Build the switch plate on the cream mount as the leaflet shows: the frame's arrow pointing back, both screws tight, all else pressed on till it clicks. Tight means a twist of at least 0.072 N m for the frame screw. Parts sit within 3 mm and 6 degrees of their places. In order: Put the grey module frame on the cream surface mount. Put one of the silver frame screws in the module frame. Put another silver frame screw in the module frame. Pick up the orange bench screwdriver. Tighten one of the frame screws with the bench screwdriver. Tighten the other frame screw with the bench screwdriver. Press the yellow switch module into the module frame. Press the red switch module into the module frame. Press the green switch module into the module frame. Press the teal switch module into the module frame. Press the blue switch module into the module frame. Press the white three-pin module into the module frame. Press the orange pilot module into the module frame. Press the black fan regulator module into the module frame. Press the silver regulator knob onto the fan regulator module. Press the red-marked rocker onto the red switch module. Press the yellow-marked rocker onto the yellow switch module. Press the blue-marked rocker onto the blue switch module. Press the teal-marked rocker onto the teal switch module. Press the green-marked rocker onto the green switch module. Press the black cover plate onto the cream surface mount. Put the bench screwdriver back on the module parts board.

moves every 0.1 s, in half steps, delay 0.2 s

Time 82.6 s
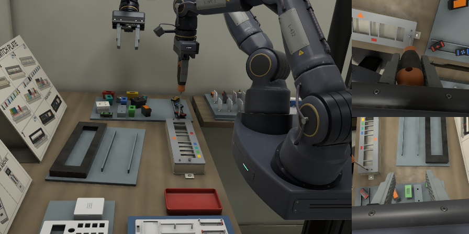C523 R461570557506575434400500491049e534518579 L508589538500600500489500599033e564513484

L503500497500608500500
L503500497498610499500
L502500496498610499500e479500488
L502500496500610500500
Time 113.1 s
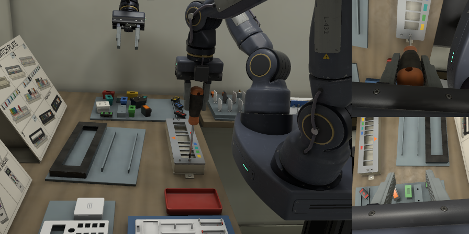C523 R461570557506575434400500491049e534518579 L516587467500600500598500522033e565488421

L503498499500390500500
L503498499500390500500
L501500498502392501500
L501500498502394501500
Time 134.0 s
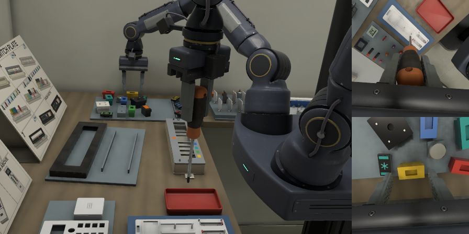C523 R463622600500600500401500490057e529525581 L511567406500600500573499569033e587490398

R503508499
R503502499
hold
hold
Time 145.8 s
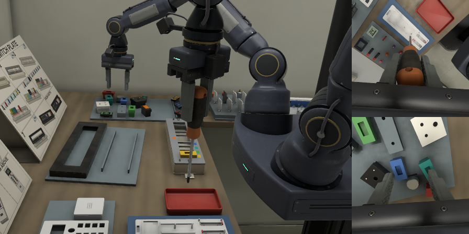C523 R449614582500600500401500512057e519520564 L511567406500600501573500569033e587490398

R466506555
R477510536
R490506517
R499500506
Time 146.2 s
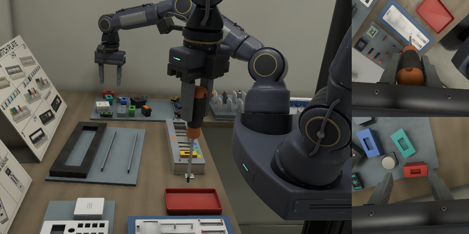C523 R440616596501600499401501513057e511535568 L511567406500600500573500569033e587490397

hold
hold
hold
hold
hold
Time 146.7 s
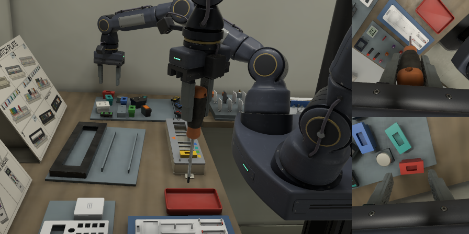C523 R439616597500600500401500513057e510538569 L511567406500600500573499569033e587490397

R502496496
hold
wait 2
R502508501
R499518502
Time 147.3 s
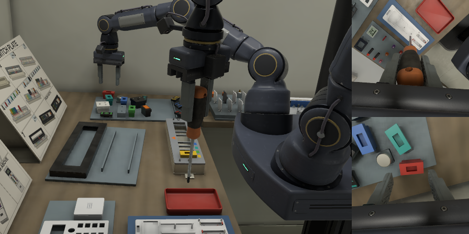C523 R439616597500600500401500513057e510537569 L511567406500600500573499569033e587490398

R499526502
R500528500500498500500
R503528499
R503524499
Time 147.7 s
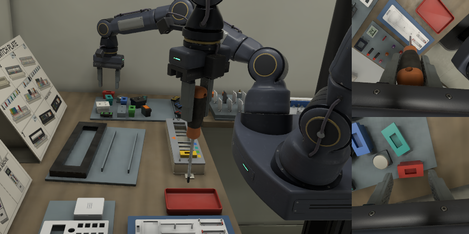C523 R439621597500600500401500513057e509540569 L511567406500600500573499569033e587490398

R503518499
R501512498
R503506499
R503500499
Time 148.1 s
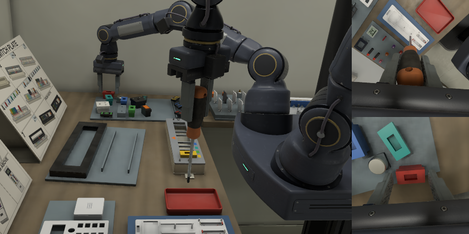C523 R439626597500600500401500512057e508542569 L511567406500600500573499569033e587490398

hold
hold
R503498499502500501460
R503498499502500501460
R501498498500500500460
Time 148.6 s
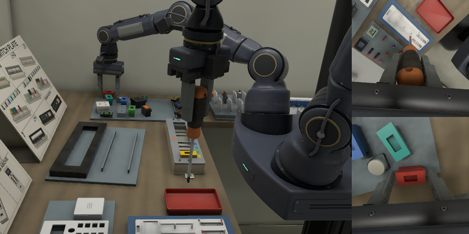C523 R439626597500600500401500512057e508543570 L511567406500600500573499569033e587490398

hold
R503498499499500502460
R503498499499500502490
R502498501500500500490
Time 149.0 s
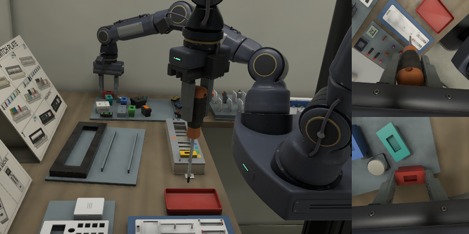C523 R439626597500600500401500512046e508543569 L511567406500600500573499569033e587490398

R500498500500500500490
R503494499
R503474499
R503450497
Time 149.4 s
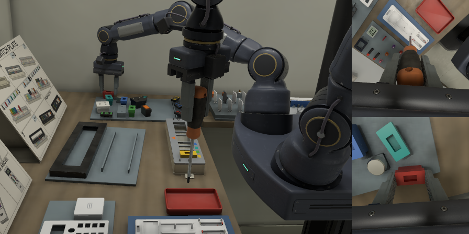C523 R439626598500600500401500512046e508543570 L511567406500600500573499569033e587490398

R513426486500498500500
R524420471500496500500e531434494
R543438449501496498500e544420491
R559468432501496498500
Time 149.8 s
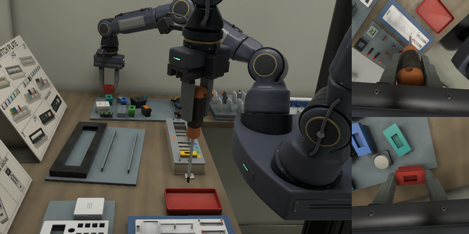C523 R440617596499600500401499512046e510536569 L511567406500600500573499569033e587490398

R566488422500494500500
R569494419498494499500
R568498421498494499500
R568498421500494500500
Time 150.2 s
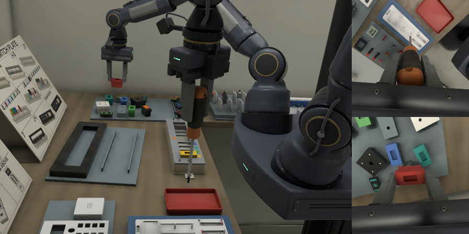C523 R451609583499600501400499508046e521519566 L511567406500600500573499569033e587490398

R568498421500494500500
R569498419499494497500
R568498421499494497500
R568498421498494499500
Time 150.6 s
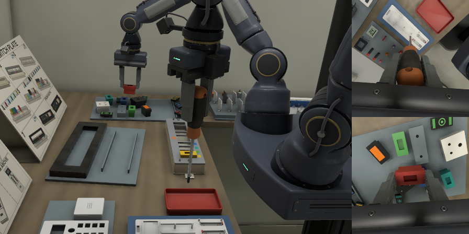C523 R465609566499600501400499504046e531507561 L511567406500600500573499569033e587490398

R568498421500494500500
R568500421500494500500
R568500421
R569498419498496499500e531484490
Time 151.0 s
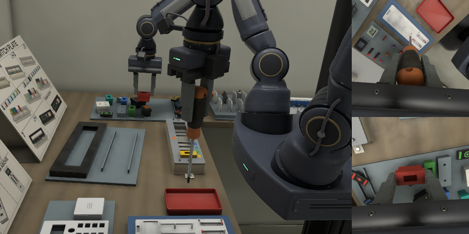C523 R479609550500600501400500500046e539500556 L511567405500600500573499569033e587490398

R568498423498494499500
R568498423500494500500
R568498421500494500500
R566500422499494497500
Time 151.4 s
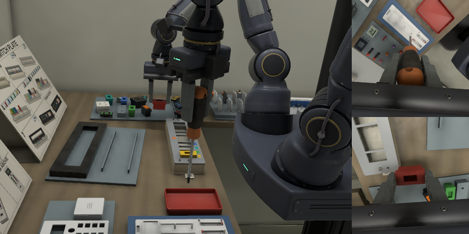C523 R493609533500600500400500496046e546496553 L511567405500600501573499569033e587490398

R559510432
R549518445500496500500
R534528463
R517530481
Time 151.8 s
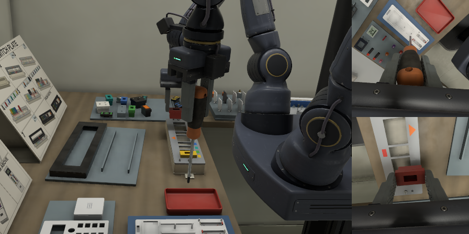C523 R507610517500600501400500492046e548493549 L511567405500600501573499569033e587490398

R505520494
R503506499
hold
hold
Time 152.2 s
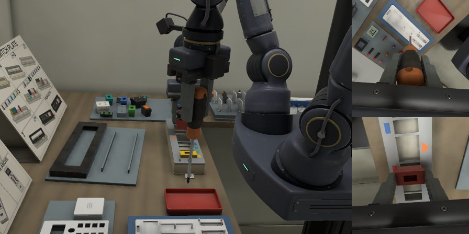C523 R511615511500600501400500491046e543494546 L511567405500600501573499569033e586490398

hold
hold
R501500503
R500502504
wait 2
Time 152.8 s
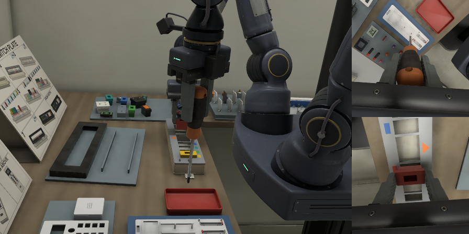C523 R511615511500600501400500491046e543494546 L511567405500600501573499569033e587490398

hold
R503500499
R503506499
R502510501
R502510501498500499500
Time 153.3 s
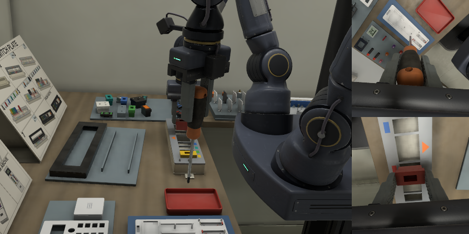C523 R511616512500600501400500491046e543494546 L511567405500600501573499569033e587490398

R503510499
R503510499
R502510501
R502510501
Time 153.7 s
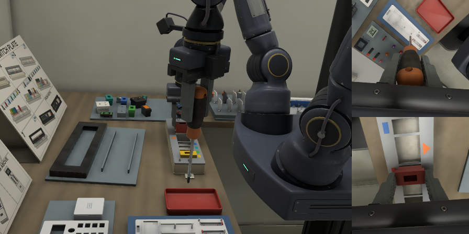C523 R511618512501600500400501491046e540495545 L511567405500600501573499569033e587490398

R502510501
R501512498
R501512498
R501512498
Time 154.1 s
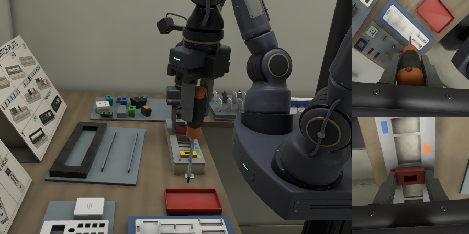C523 R511621512501600500400501491046e538496544 L511567405500600501573499569033e587490398

R501512498
R503512499
R503514499
R503516499
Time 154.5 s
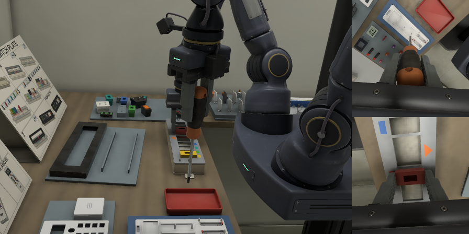C523 R511623512501600501400501491046e536497543 L511567405500600501573499569033e586490398

R503518499
R503518499
R503522499
R502500501500500500500
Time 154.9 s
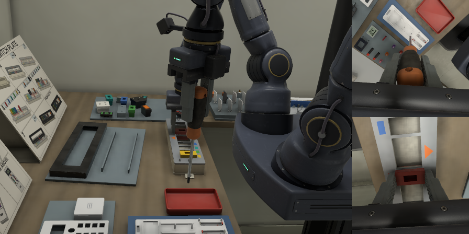C523 R511624512500600500400500491046e534497542 L511567405500600501573499569033e586490398

hold
hold
hold
R501500498
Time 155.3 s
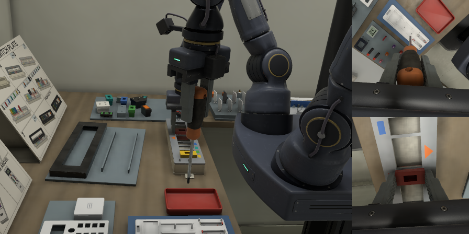C523 R511624512500600500400500491046e535497542 L511567405500600501573499569033e586490398

hold
hold
R503498499
R503496499
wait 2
R503498499
R503500499498500499514
R503500499498500499511
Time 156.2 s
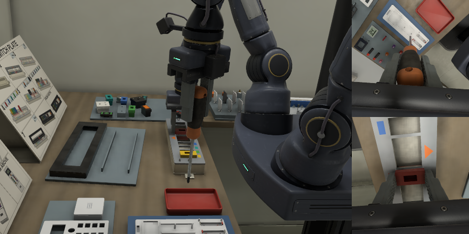C523 R511624512500600501400500491046e535497542 L511567405500600501573499569033e587490398

hold
hold
R500496500
R498476504
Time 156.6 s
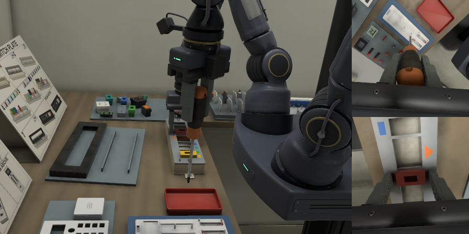C523 R511624512500600500400500491059e535497542 L511567405500600501573499569033e587490398

R491454509500496500500
R476452529500476500500
R459464547500456500500
R448480558500444500500
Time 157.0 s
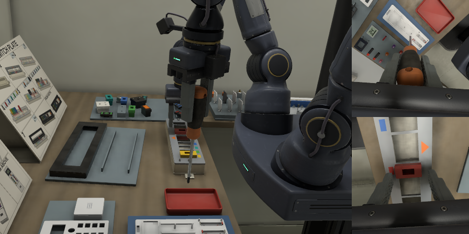C523 R509618513500600500401500487057e539496545 L511567405500600501573499569033e587490398

R445494559500440500500
R444500560500438500500
R444500560502438501500
R444498560501438503500
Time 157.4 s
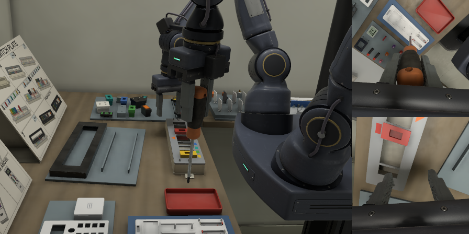C523 R498615525501600500414500449057e542497552 L511567405500600501573499569033e586490398

R444498560499436502500
R443500562500438500500
R442500561500438500500
R445500559502438501500e478530534
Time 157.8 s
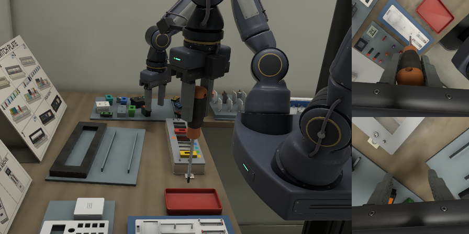C523 R486614538500600500446500416057e539501558 L511567405500600501573499569033e587490398

R446498557502438501500
R449500554500444500500
R457502546499454502500
R467506535499470502500
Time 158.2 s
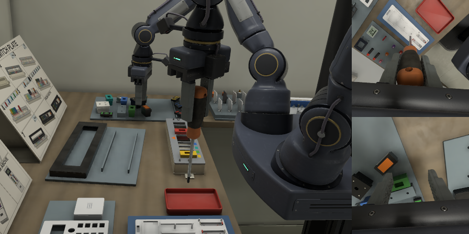C523 R473615551500600500488500401057e534507565 L511567406500600501573499569033e587490398

R478510525502486501500
R487506514502496501500
hold
R503498499
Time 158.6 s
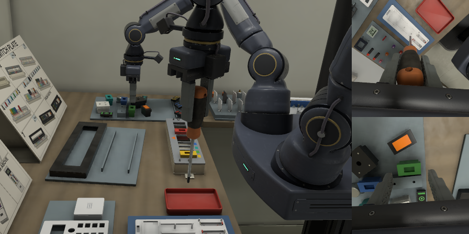C523 R467616558500600500507500400057e530512569 L511567406500600500573499569033e587490398

hold
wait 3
R503498499
hold
hold
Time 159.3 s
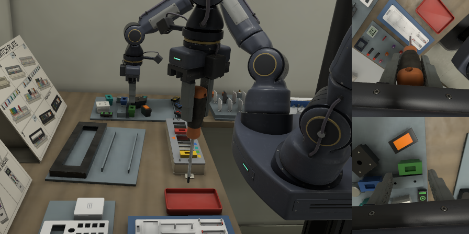C523 R467616558500600500507500400057e530513569 L511567406500600500573499569033e587490398

R503512499
R503528499
R501536498
R500534500
R502528501
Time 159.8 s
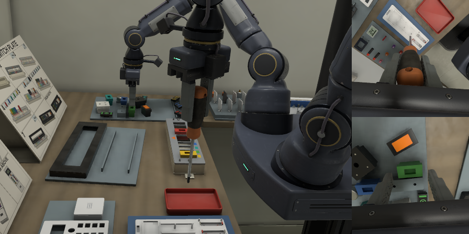C523 R467620558500600500507500400057e529514569 L511567405500600500573499569033e587490398

R503520499
R503510499
hold
hold
